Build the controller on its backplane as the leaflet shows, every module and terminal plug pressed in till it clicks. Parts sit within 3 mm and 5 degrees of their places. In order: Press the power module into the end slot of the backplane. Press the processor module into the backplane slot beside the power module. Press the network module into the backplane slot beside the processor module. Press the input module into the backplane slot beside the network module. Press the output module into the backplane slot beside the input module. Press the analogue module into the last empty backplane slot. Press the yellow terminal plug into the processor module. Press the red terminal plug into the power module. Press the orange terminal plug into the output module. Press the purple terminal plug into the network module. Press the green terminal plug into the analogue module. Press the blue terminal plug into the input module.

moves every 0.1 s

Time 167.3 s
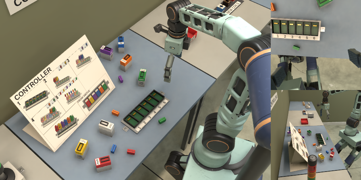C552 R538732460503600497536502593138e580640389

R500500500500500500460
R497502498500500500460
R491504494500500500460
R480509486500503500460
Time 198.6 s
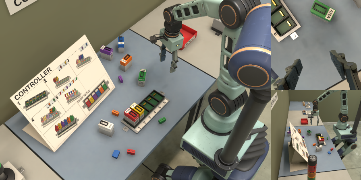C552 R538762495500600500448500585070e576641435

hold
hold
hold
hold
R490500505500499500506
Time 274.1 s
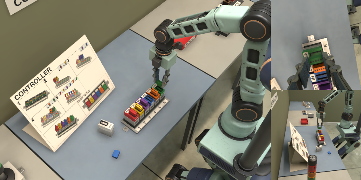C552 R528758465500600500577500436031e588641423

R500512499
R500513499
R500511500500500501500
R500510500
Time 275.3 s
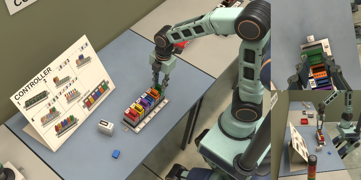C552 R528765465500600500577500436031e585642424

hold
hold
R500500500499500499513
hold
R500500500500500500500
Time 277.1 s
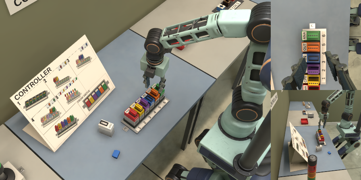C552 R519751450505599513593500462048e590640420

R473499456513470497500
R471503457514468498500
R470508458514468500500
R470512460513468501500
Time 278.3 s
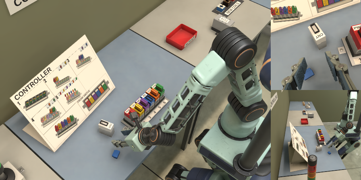C552 R487772401447575539559500581048e567648402

R495513481502489504500
R496510484502492503500
R497507487501495502500
R498505490500496502500
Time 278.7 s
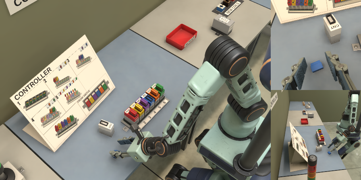C552 R485777393439571534548500588048e562651397

R499503495
R500501499500499500500
R500500500
hold
hold
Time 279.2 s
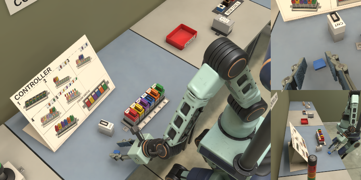C552 R485778392437571532546500589048e562652397

R500506502500495500500
R500513504501489500500
R501518504500490500500
R501518502500495500460
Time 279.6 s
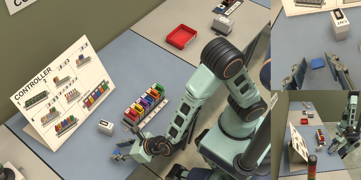C552 R485782393434571525536500593048e559653398

R501514500500499500460
R500508499500500500460
R500503500500500500460
hold
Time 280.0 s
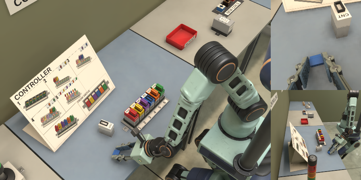C552 R485786393434571525535500594032e556655397

hold
hold
hold
R499494501499501497500
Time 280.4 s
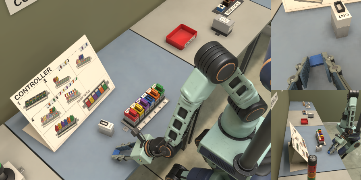C552 R485786393434570525535500594031e556655397

R499487501497503493500
R496484500495506488500
R493487498493507485500e508491521
R491488497491507484500e498497530
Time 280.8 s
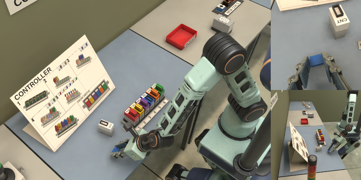C552 R484781393448582525542500591031e561651403

R491489499491508483500e490502534
R490491497488509480500e481508535
R489494495486510478500e473515535
R487495494483511476500e466523532
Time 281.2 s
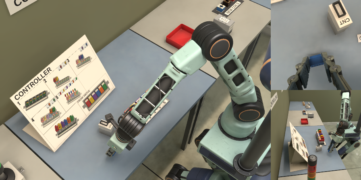C552 R479776392477596515554500584031e553654417

R485498491479513473500
R483501487474515470500
R483507487472516471500
R485512487471516473500
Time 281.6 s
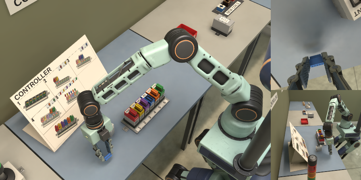C552 R472776386519596480571500570031e533674431

R488519488471515476500
R491524490473514480500
R496524495482509487500
R500519498491505493500
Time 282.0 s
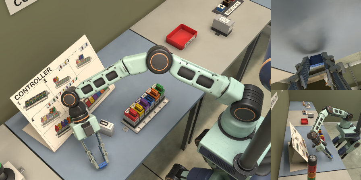C552 R467784383537573443583501555031e521701442

R501512498497502497500
R501507499
R501505500
hold
hold
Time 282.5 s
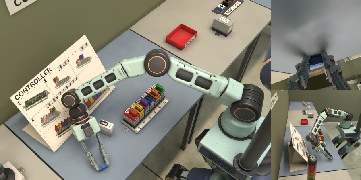C552 R467786382538570440584500554031e520704443

R501505500501500501515
hold
hold
hold
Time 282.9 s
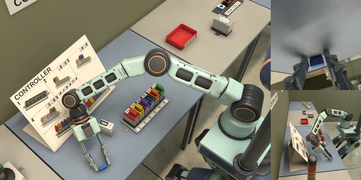C552 R467786382538570440584501553045e520704443

hold
hold
R500491500
R500480500503500501500
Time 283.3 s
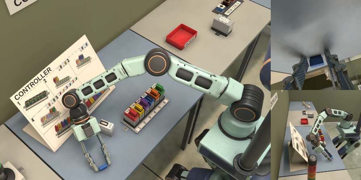C552 R467785382538570440584500553046e521703443

R501477499513500507503e513461492
R502483498524499514500
R503487495531499519500
R504490494533500520500
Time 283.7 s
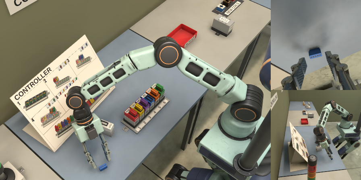C552 R468778381523591465584500554049e529681434

R504493494528500517500
R503496494522500512500
R502499495515500508500
R501500495509500505500
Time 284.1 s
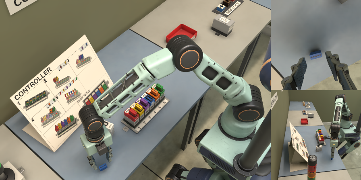C552 R470776379503600497584499554049e538667417

R501500498504500503500
hold
hold
hold
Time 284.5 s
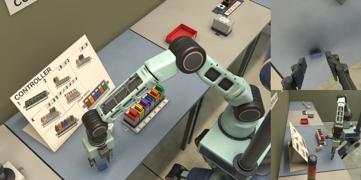C552 R470776378500600501584500554049e539666415

R501508499
R501515499499499499500
R501519500
R500517500499500500460
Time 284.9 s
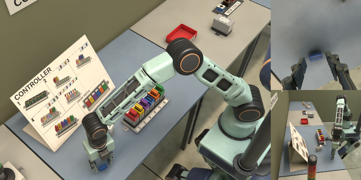C552 R470781378501600500584499554049e537668415

R501512500500500500460
R501507500500500500460
R500502500500500501463
hold
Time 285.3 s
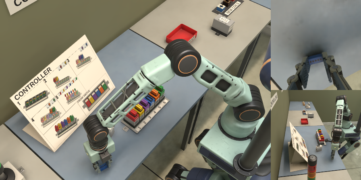C552 R471784378501600500584500554031e536669414

R500501500500500500500
hold
hold
hold
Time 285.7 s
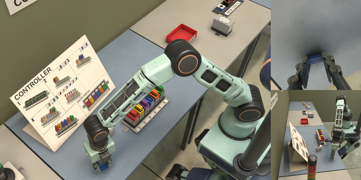C552 R471784378501600500584500554031e536669414

R500490501
R501478503500501500500
R505467509500506500500e515484508
R510463517500511500500
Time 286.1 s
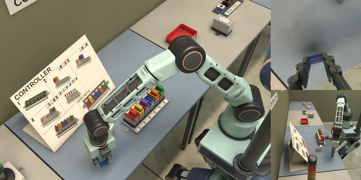C552 R471776380500600500586500551031e540665416

R515465527500515500500
R519471534500518499500
R521478539500520499500
R522481541500521499500
